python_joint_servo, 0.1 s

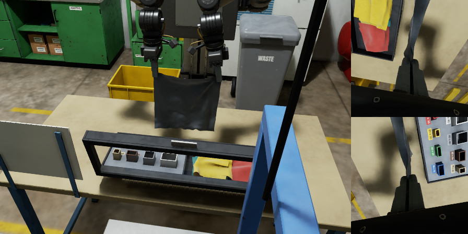R joints 122 17 -119 107 -62 24 89, 504 -136 333, 0 3 -100, 100 -2 0, 2. L joints 123 3 -122 98 -69 28 87, 509 112 334, 0 21 -98, -100 2 0, 2. Torso joints 889. Base. Camera 1513 84 884, -80 -11 -60, -14 99 0
right.servo_j([2.122, 0.304, -2.077, 1.861, -1.076, 0.410, 1.556])
right.gripper.move(0.002)
left.servo_j([2.139, 0.050, -2.127, 1.713, -1.211, 0.494, 1.525])
left.gripper.move(0.002)
torso.move(0.889)
base.move(0.000, 0.000, 0.000)

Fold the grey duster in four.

right.servo_j([2.122, 0.304, -2.077, 1.862, -1.076, 0.411, 1.555])
right.gripper.move(0.000)
left.servo_j([2.139, 0.050, -2.127, 1.713, -1.211, 0.494, 1.526])
left.gripper.move(0.000)
